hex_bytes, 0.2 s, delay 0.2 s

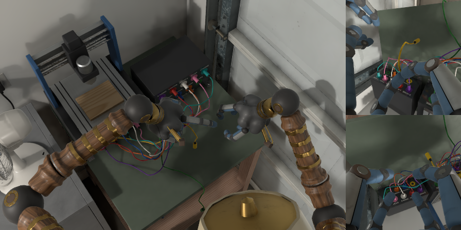R 168 1298 718, -47 85 24, -81 -52 26, 62, tips 0 -41 179, 40 0 179, 0 41 179, -40 0 179. L -8 1251 688, 42 86 29, -9 36 -93, 0, tips 0 7 164, 115 0 177, 0 -8 164, -116 0 177. Base. Camera 2301, -3 87 50, 100 3 0

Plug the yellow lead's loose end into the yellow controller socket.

87C86B8977529A6A26AEF80080080080080080080080080080080080080D7F47E9800800800FFF800800800800800800800800800800800800800800800
